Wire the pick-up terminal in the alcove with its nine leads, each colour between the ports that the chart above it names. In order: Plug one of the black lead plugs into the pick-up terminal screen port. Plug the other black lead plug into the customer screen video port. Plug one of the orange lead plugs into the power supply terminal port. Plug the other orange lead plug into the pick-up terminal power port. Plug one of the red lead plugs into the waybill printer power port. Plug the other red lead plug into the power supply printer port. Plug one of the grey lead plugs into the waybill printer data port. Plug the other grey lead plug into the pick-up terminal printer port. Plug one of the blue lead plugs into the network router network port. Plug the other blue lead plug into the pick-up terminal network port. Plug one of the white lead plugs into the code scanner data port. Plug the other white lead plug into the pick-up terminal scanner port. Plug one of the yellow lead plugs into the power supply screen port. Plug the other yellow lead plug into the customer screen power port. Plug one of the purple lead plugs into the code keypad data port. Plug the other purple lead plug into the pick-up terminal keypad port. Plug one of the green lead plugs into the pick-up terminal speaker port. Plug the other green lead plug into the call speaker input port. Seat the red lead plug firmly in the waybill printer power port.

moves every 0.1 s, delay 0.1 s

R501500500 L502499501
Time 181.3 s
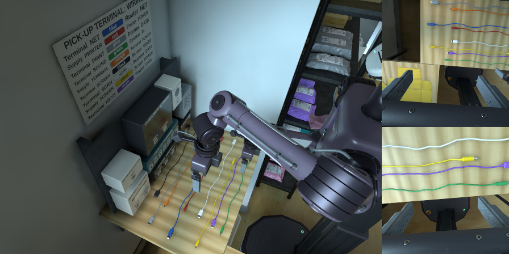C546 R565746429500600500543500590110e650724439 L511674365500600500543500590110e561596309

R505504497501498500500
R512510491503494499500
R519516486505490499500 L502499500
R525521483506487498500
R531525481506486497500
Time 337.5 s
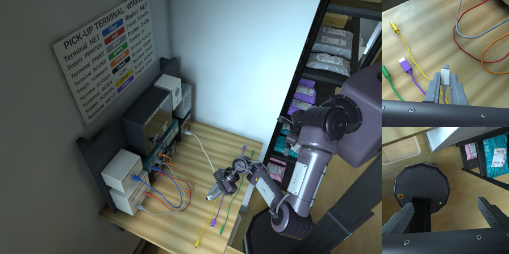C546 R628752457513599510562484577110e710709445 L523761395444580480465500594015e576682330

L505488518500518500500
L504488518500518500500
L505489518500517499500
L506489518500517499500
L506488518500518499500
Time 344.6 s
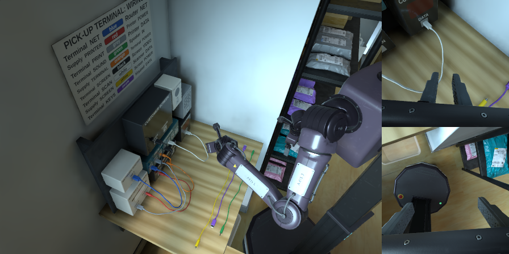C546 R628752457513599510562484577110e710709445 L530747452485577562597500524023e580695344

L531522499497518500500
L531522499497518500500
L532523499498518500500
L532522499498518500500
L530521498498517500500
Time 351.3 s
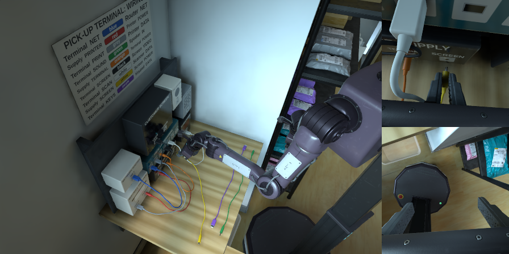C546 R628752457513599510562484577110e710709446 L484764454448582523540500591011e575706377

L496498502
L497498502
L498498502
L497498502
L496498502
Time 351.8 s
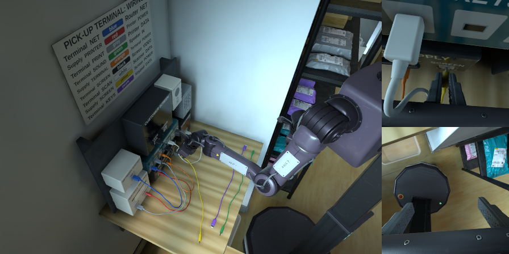C546 R628752457513599510562484577110e710708446 L482763456448582523540500591011e573705379

L494498503
L493497504
L492497504
L490497504
L490497504
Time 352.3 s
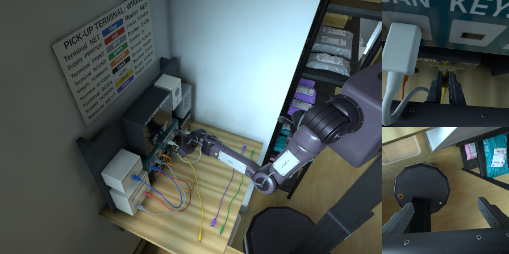C546 R628752457513599510562484577110e710709445 L481763456449583523541500591011e572705381

L493497503
L497497501
L500498500
L502498499
L503498499
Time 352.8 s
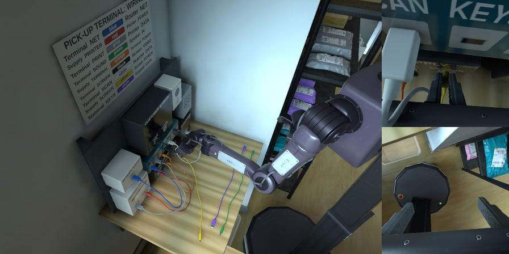C546 R628752457513599510562484577110e710709445 L480764457448582523541500591011e572705380

hold
hold
L502498499500499500512
hold
L502498499500500500500
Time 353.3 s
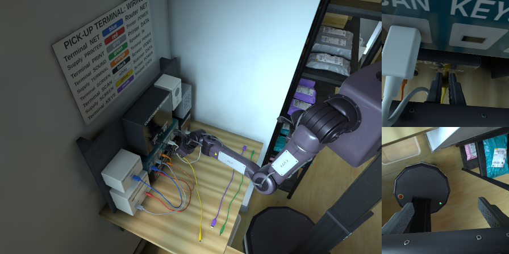C546 R628752457513599510562484577110e710708446 L480764457448582523540500592011e572705380

hold
hold
hold
L504497498
L509494496
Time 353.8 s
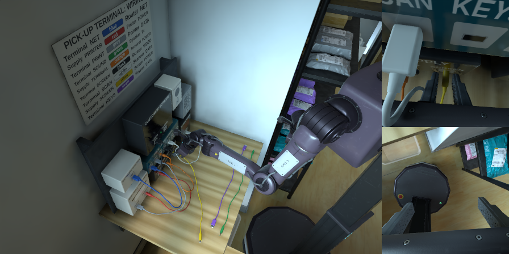C546 R628752457513599510562484577110e710708446 L480763456448582523540500592023e573705379

L518493494
L528494492500501500500
L538496490
L546497488500501500500
L551497489
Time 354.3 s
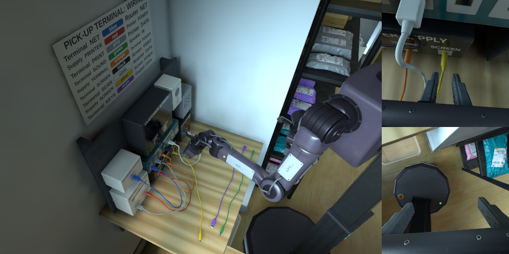C546 R628752457513599510562484577110e710708445 L495761452448582524541500591023e583707368

L552497489500501500500
L551494487499500499500e511492468
L549487485498498496500e507490471
L541482479498495495500
L531480471498490494500
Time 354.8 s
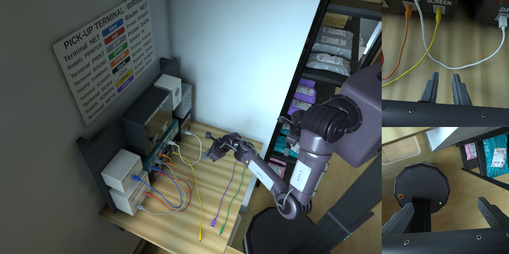C546 R628752457513599510562484577110e710709445 L522756445451584522540499592023e590702351

L519485466498485495500
L507493465498482497500
L500500464499482498500
L497504464500482499500
L497505464500481500500
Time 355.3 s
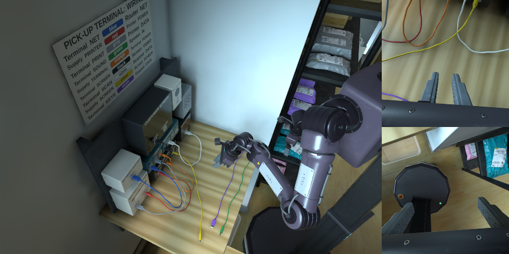C546 R628752457513599510562484577110e710709445 L529752426453588506511499599023e590696341

L496505464499481500500
L496506464499482500500
L497506464500482500500
L498506464500482500500
L498506465499482500500
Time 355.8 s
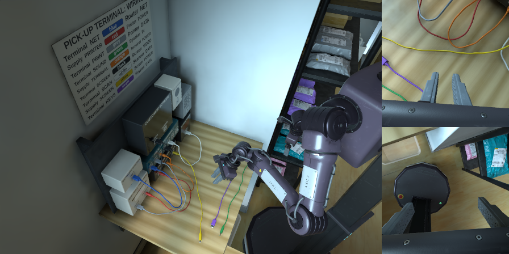C546 R628752457513599510562484577110e710709445 L526756406454588490476499597023e593693337

L498506465499482500500
L498506465500482500500
L498506465500482500500
L498506465500482500500
L498505466500482500500
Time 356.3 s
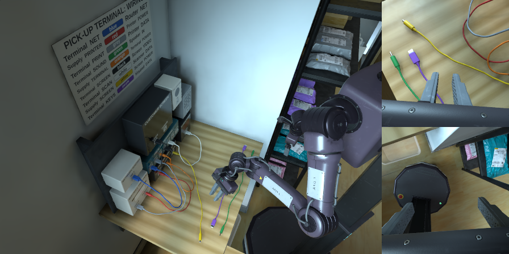C546 R628752457513599510562484577110e710709445 L525759387461589475445499583023e602694337

L497506466499482501500
L494506468499482501500
L492506469498482501500
L490506471498482502500
L486506473497482503500
